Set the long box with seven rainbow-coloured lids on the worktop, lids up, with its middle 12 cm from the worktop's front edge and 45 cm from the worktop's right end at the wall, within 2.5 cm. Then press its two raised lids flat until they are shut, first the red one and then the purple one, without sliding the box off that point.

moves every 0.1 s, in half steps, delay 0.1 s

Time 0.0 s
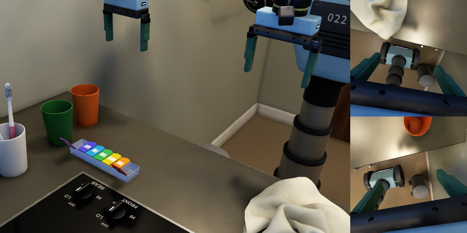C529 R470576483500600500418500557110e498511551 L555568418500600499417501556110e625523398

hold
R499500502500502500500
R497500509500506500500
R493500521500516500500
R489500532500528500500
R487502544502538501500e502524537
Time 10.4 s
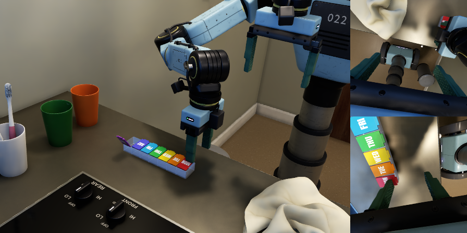C529 R518622425500600501556500583064e504579496 L555568418500600499417500556110e625523398

R500502500
hold
R500502500
R500500500
R496486501
R485470499
R453472496498498499500
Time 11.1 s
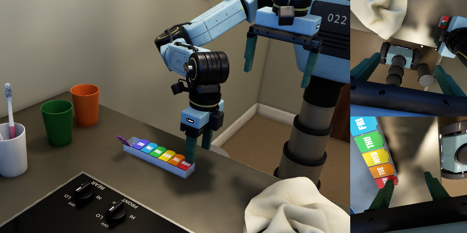C529 R518622425500600501556500583064e504579497 L555568418500600499417501556110e625523398

R421486496500498500500
R400494495e483470507
R396494494
R399494499500498500500
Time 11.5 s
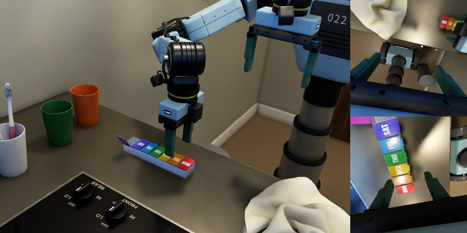C529 R504618425500600500556500583064e501574498 L555568418500600499417501556110e625523398

R405496505
R415498519
R430500531499500502500
R455500539
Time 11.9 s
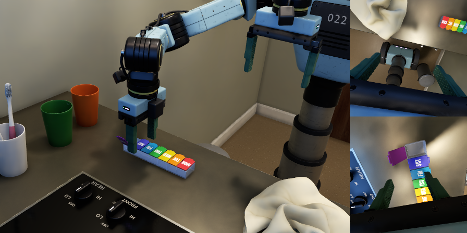C529 R483617426501600500555499584064e499570498 L555568418500600499417500556110e625523398

R479498541
R501492540
R516488539
R526490541
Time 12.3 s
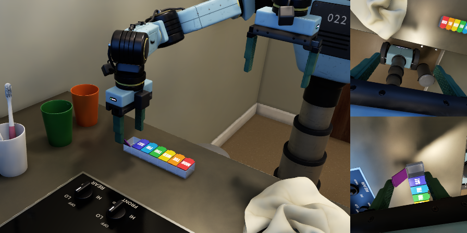C529 R478616435500600500555500584064e496570506 L555568418500600499417500556110e625523398

R528500541e488500547
R526514541
R522526535
R517532525
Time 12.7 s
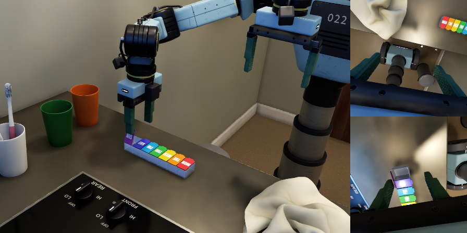C529 R483616444499600500555500584064e493571516 L555568418500600499417500556110e625523398

R510530514
R506526506
R503520503
R499510502
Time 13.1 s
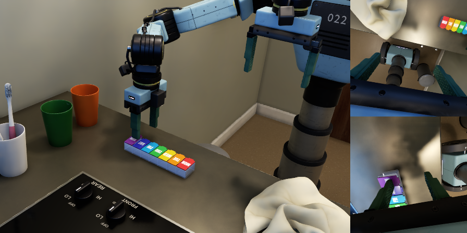C529 R486622447500600500555500584064e494573521 L555568418500600499417500556110e625523398

R499508502
hold
hold
R499476502503500499503
R499444502503500499533
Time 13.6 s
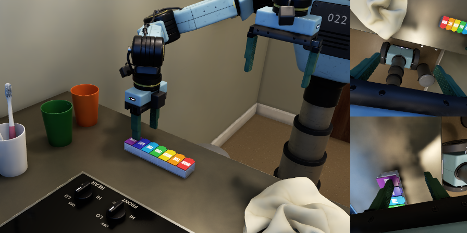C529 R486623447499600499555501584064e494574521 L555568418500600499417500556110e625523398

R498414499
R500406500500500500531
R500422500e489458494
R500448500e490460499
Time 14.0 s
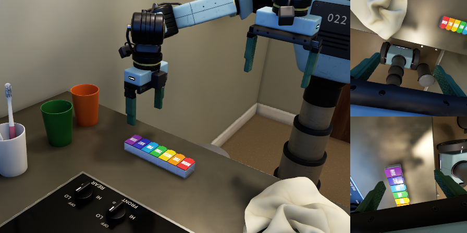C529 R486607447500600500555500584108e492568520 L555568418500600499417500556110e625523398

R499474502e494476500
hold
R500500500
hold
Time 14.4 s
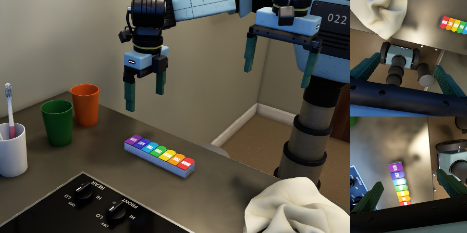C529 R486600448500600500555500584110e491563519 L555568418500600499417501556110e625523398

hold
hold
hold
hold
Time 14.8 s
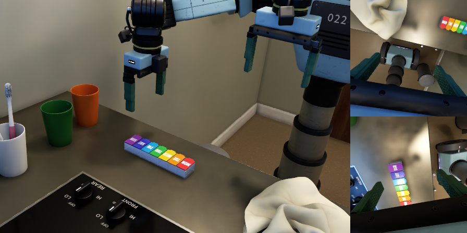C529 R486600448500600500555500584110e491563519 L555568418500600499417500556110e625523398

hold
hold
hold
hold
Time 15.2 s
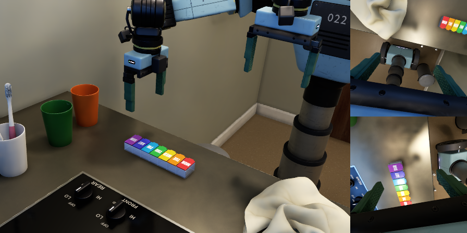C529 R486600448500600500555500584110e491563519 L555568418500600499417500556110e625523398

done
